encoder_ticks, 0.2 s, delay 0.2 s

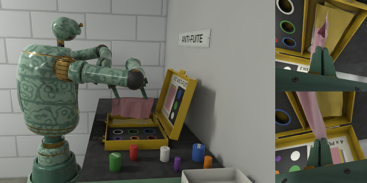R joints 89 39 -79 111 105 -121 129, 519 -182 1013, 35 -13 -93, 33 94 -1, 2. L joints 111 -7 -98 107 106 -93 125, 361 -124 1015, 35 -13 -93, 34 94 0, 3. Torso joints 322. Base. Camera -87 -1258 1328, 45 87 -22, 89 -45 2
3066,2491,1149,3312,3246,672,3517,2,3314,1969,930,3264,3256,985,3468,3,322,0,0,2048

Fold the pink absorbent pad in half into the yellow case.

3035,2529,1152,3343,3211,693,3500,0,3297,1927,913,3234,3236,994,3480,4,322,0,0,2048
